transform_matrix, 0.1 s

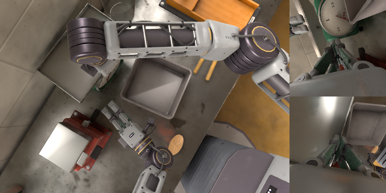R 705 -129 1049, 0 1 -100, -100 10 0, 3. L 643 -23 952, 95 -26 -14, -15 -2 -99, 0. Camera 535 -65 1732, 4 -7 -100, -86 -51 0
right matrix: -0.096 -0.995 -0.003 0.705 -0.995 0.096 0.008 -0.129 -0.008 0.004 -1.000 1.049; gripper: 0.003
left matrix: -0.257 -0.151 0.955 0.643 -0.965 -0.017 -0.262 -0.023 0.056 -0.988 -0.141 0.952; gripper: 0.000

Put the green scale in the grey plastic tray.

right matrix: 0.009 -1.000 0.007 0.696 -1.000 -0.009 0.005 -0.144 -0.005 -0.007 -1.000 1.056; gripper: 0.000
left matrix: -0.257 -0.150 0.955 0.642 -0.965 -0.017 -0.262 -0.023 0.056 -0.989 -0.140 0.953
